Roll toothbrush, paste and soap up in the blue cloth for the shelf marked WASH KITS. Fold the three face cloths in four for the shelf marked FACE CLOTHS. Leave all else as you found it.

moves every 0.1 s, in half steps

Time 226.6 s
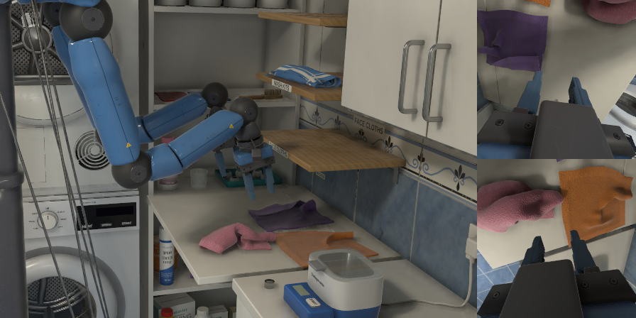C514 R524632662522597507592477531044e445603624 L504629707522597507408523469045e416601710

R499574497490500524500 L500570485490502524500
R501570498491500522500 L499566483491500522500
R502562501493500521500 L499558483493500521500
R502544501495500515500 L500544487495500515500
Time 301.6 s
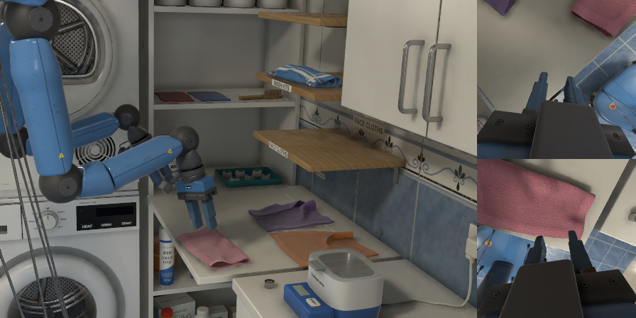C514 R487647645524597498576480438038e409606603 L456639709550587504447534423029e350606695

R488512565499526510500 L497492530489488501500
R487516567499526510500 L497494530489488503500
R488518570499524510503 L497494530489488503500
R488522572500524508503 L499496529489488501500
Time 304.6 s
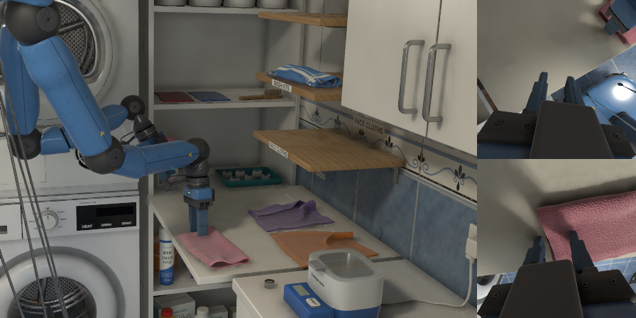C514 R481665681506599488546487412041e426596628 L456637723547588497463516409029e358607695

R500512500
R500510500
R500508500
R500506500
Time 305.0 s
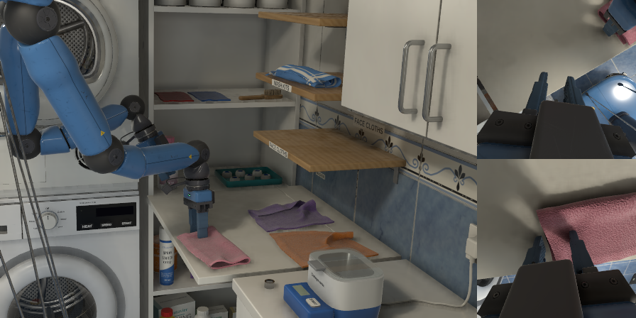C514 R481667681506599488546487412041e426596628 L456637723547588497463516409029e358607695

R500500500
hold
hold
hold
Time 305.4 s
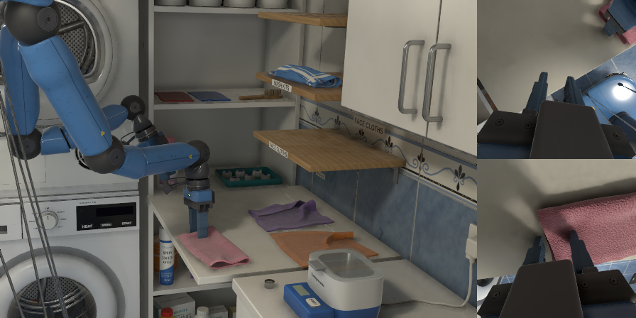C514 R481667681506599488546487412041e426596628 L456637723547588496463516409029e358607695

hold
hold
R499502497
hold
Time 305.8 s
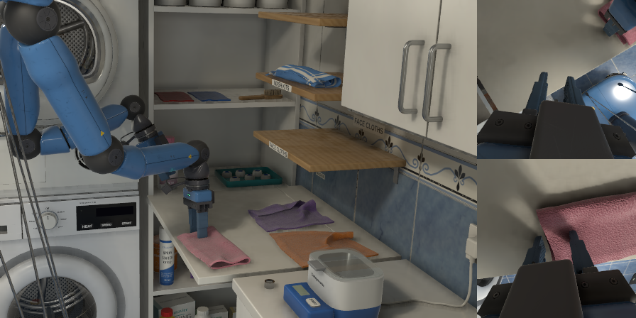C514 R481667681506599488546487412041e426596628 L456637723547588497463516409029e358607695

hold
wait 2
R500502500
R501502498502500501494
hold
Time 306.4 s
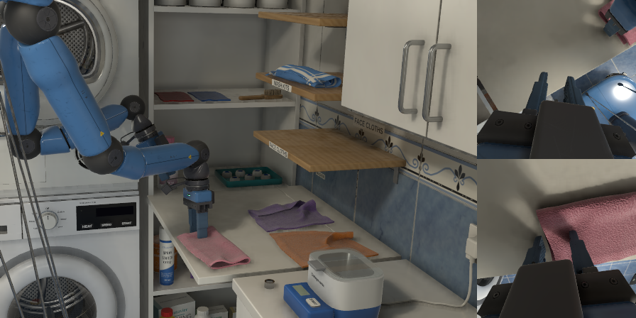C514 R481667680506599489546488412041e426596628 L456637723547588497463516409029e358607695

R503502497500500500489
R504502495
R504502495500500500488
R502502494
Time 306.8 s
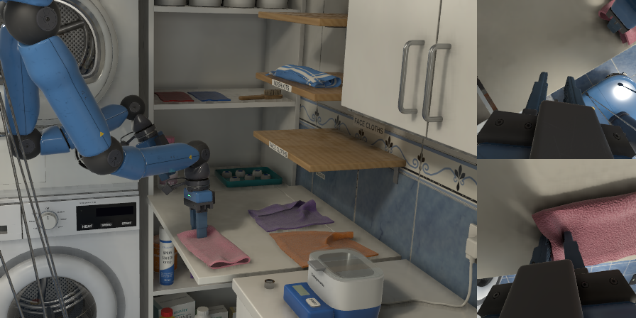C514 R482667680506599489546487412025e426596627 L456637723547588497463516409029e358607695

R501504496500500500494
R504504495
R504504495500500500495
hold
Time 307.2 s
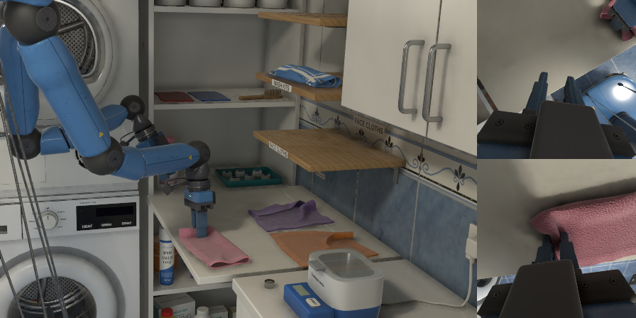C514 R482667679506599489546487412015e426596627 L456637723547588497463516409029e358607695

R502504494502500501495
hold
R502504494499500502495
R504504493
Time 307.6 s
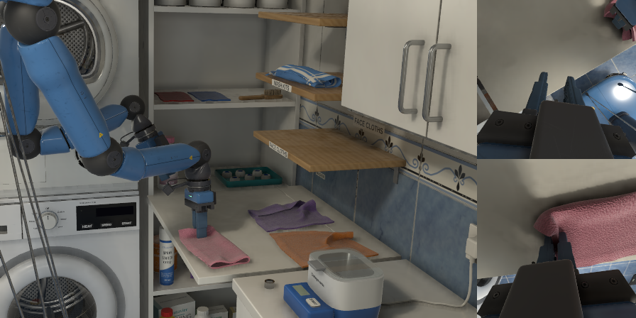C514 R483667678506599489546488412010e426597626 L456637723547588497463516409029e358607695

R504504495500500500495
R502504494500500500495
R502504494
hold
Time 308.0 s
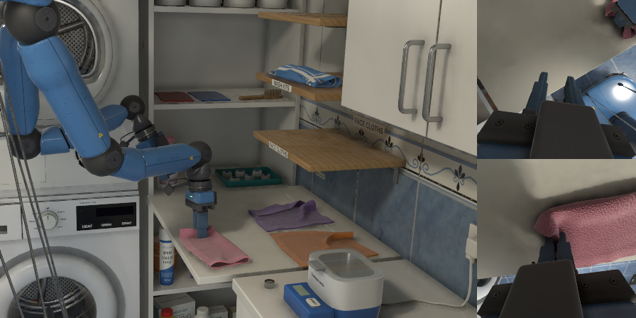C514 R483667677506599489546488412008e426597626 L456637724547588497463516409029e358607695

hold
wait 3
R501498496
R501490496
R502480492498502499500
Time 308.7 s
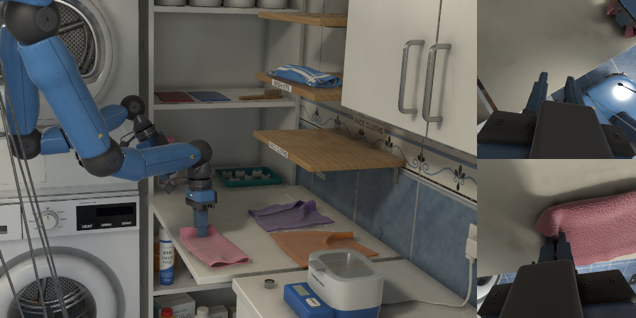C514 R483665677506599489546487412008e426597625 L456637723547588496463516409029e358607695

R504470489
R504464487
R504462487502500501500
R507462483507500504500
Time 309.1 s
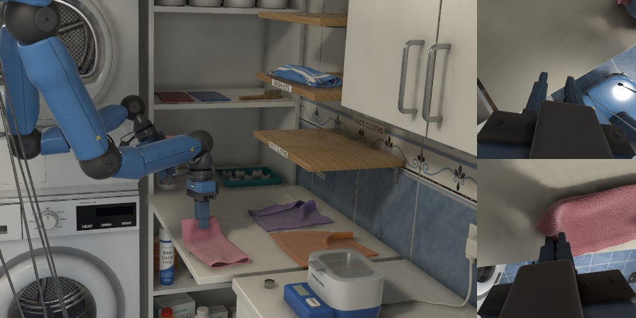C514 R484657674506599490546488412008e425598623 L456637723547588496463516409029e358607695

R510464480510500507500
R512468476512500508500
R512470474515500507500
R515476473515500507500
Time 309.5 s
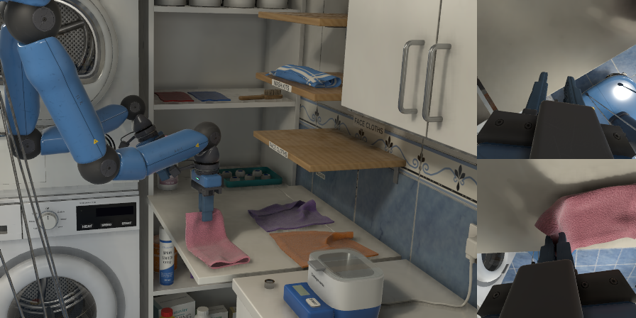C514 R486651669501600499546498411008e425599619 L456637723547588496462516409029e358607695

R515480471514500509500
R515486471518500510500
R516490469520500510500
R517492467521500513500
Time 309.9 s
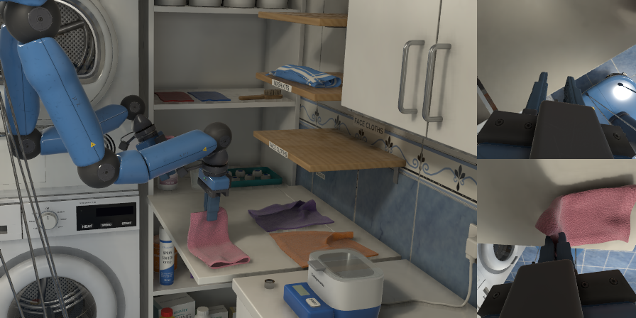C514 R490647662493599514546516412007e426600613 L456637724547588496463516409029e358607695

R517492467521500513500
R515494465522500511500
R515496467522500511500
R516500469522500511500
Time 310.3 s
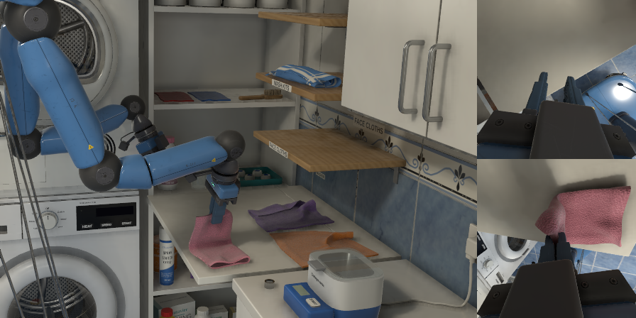C514 R494646654484594530543534417007e429601608 L456637723547588496463516409029e358607695

R516504469520500510500
R516510469519500512500
R515516471519500512500
R515520471520500510500
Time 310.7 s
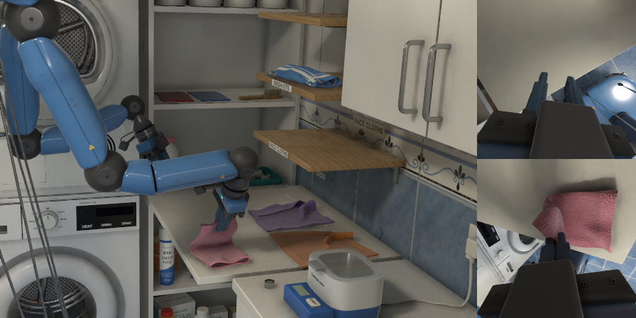C514 R497649648477587544540550423006e432600604 L456637723547588496463516409029e358607695

R513522471520500510500
R513524473520500510500
R512524476520500510500
R512524476520500510500
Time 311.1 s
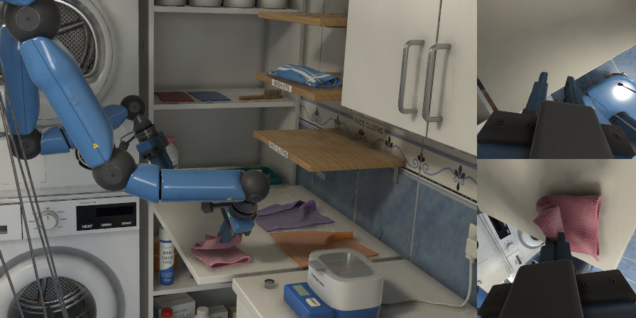C514 R500654642470577557535564432006e438597600 L456637723547588497463516409029e358607695

R511526478518500510500
R510526480518500510500
R509524484517500507500
R506520487511500506500
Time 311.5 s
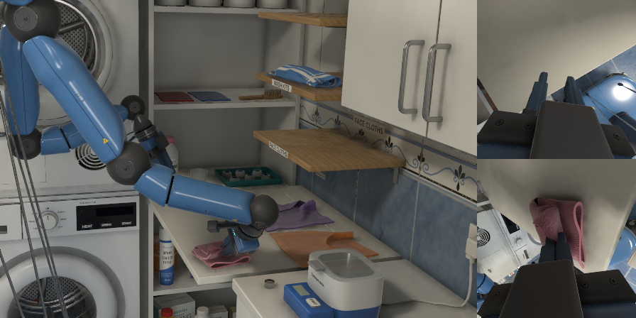C514 R502660638466567566531574441006e446593597 L456637723547588497463516409029e358607695

R503514490507500504500
hold
R500500500
hold
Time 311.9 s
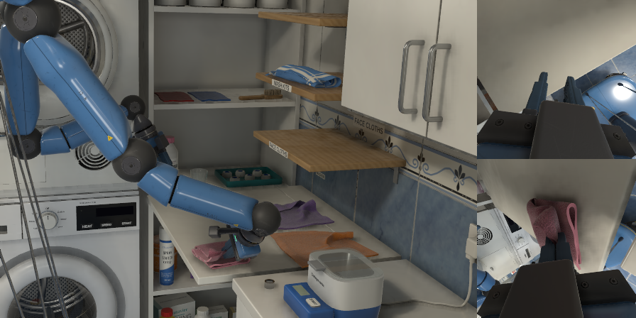C514 R502661637465565567530576443006e450591596 L456637723547588497463516409029e358607695

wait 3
R500500500
hold
hold
R499500502502500501514
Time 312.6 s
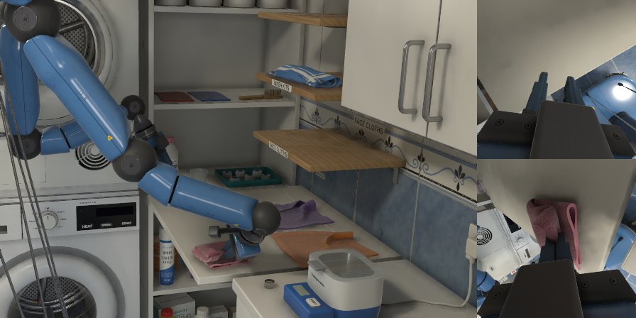C514 R502661637465565567530576442006e450591596 L456637723547588497463516409029e358607695

hold
hold
hold
hold
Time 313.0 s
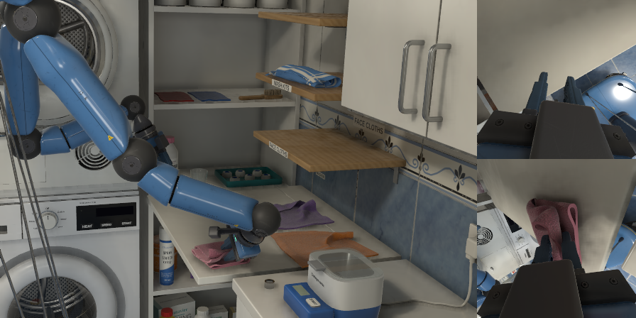C514 R502661637465565568530576443020e450590596 L456637723547588497463516409029e358607695

hold
hold
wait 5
R504498495496500499500
R506498489493500496500
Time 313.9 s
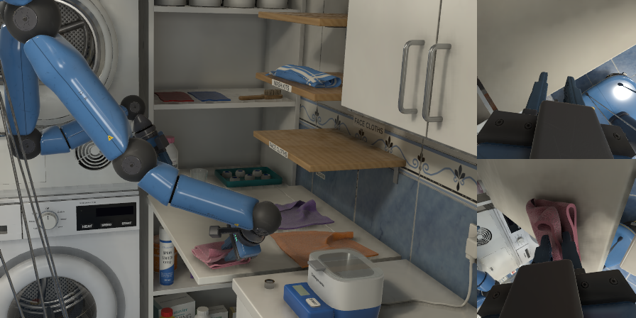C514 R503661637465566567531575442020e450590596 L456637723547588497463516409029e358607695

R507496485491500495500
R509494480487500494500
R512490476484500491500
R512490474480500490500
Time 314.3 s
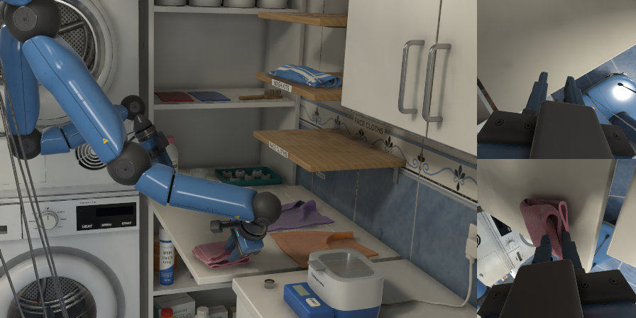C514 R504660633469573561534568435020e447593596 L456637723547588497463516409029e358607695

R512488476478500489500
R511484478480500490500
R507482483484500491500
R506480487486500491500
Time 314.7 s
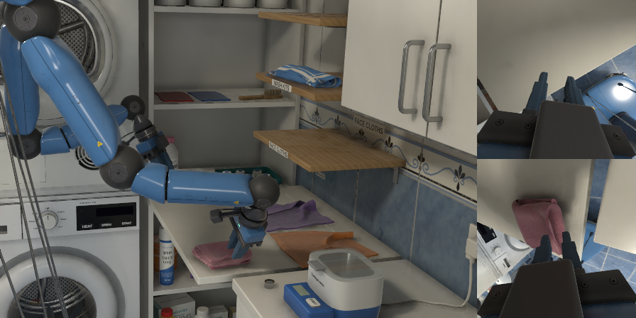C514 R507656628475584548539554425020e443595597 L456637723547588497463516409029e358607695

R506478489485500493500
R505478491485500493500
R504476495487500494500
R501476496489500494500
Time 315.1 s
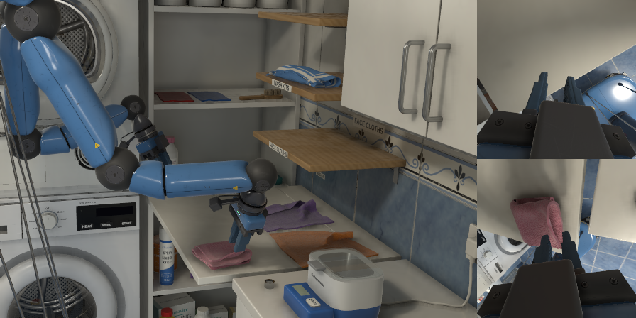C514 R508651626480590539541544420020e440596598 L456637723547588497463516409029e358607695

R501480496493500496500
R501488498495500496500
R500494500
hold
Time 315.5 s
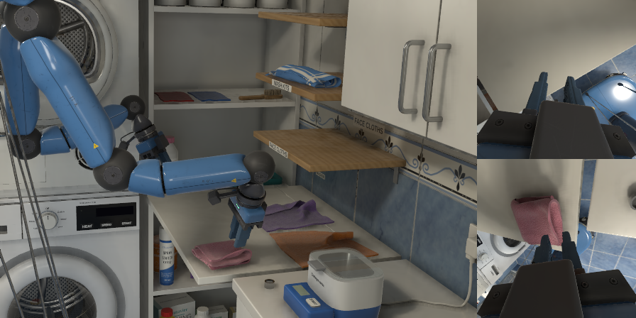C514 R508648625482592536542540419020e439597598 L456637723547588497463516409029e358607695

hold
R506500508499500497504
R512500521495502494510
R519502533493506489500
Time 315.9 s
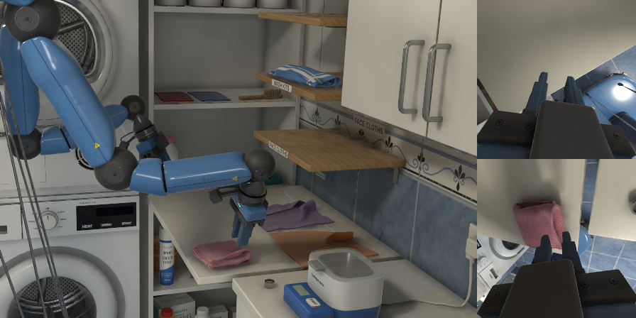C514 R510648628485593534542537417026e439597599 L456637723547588497463516409029e358607695

R524504543492508485517
R527504548491510482500
R527504548490510480507
R524506545490510480500
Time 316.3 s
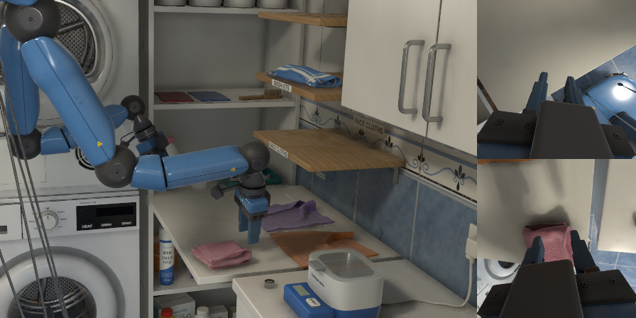C514 R516650639500596527540524412044e438597604 L456637724547588497463516409029e358607695

R520508542490510480506
R517510539490510480500
R512512535489510482500
R509522530487508488500
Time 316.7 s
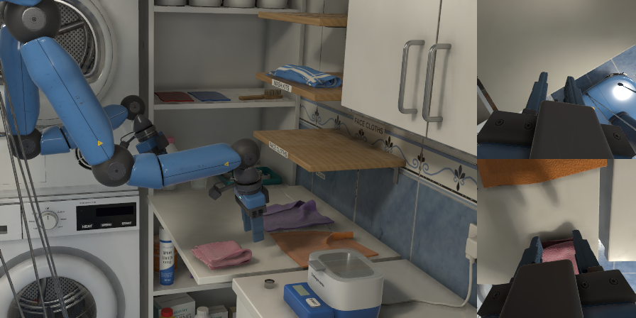C514 R519652647515597517536511407050e436598609 L456637723547588497463516409029e358607695

R506532527487506494500
R505540525489504494500
R502544520491504495500
R500536513492504498500
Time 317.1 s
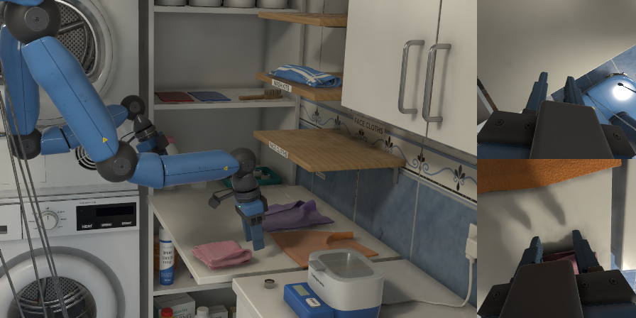C514 R520660651518598509533503406050e437596613 L456637724547588497463516409029e358607695

R500524508494502498500
hold
R498502499
hold
